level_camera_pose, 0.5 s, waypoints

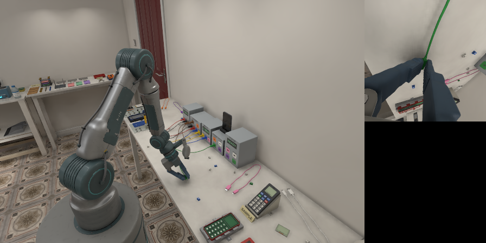R -17 745 807, 47 88 -9, 84 -41 35, 7. Base. Camera 776, -2 47 88, 100 5 0
R496686452547588491584459535007 B500500500

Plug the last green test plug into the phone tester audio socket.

R496677453533590471592462486006
